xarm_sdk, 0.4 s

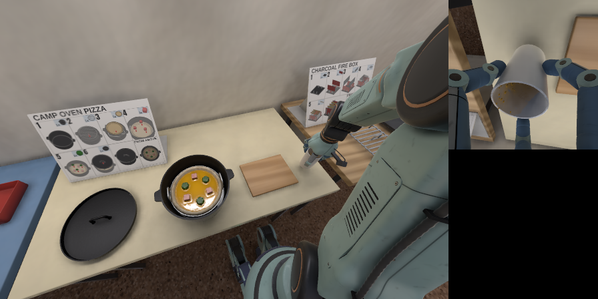R 287 -279 92, 8 -14 -99, 50 86 -8, 51, tips 0 -32 146, 29 17 146, -30 17 146. Base. Camera 53 187 620, 58 -18 -79, -30 -95 0
arm.set_servo_cartesian([287.2, -279.1, 92.3, -175.5, 8.1, 150.5])
arm.set_gripper_position(304)
arm.move_thumb(0.0, -31.9, 146.4)
arm.move_index(29.3, 17.4, 146.3)
arm.move_middle(-29.7, 16.8, 146.4)
base.move(0.0, 0.0, 0.0)

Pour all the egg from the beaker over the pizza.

arm.set_servo_cartesian([286.8, -294.4, 62.7, -174.6, 9.4, 150.6])
arm.set_gripper_position(216)
arm.move_thumb(0.0, -18.9, 141.6)
arm.move_index(12.3, 7.5, 140.3)
arm.move_middle(-12.3, 6.8, 139.8)
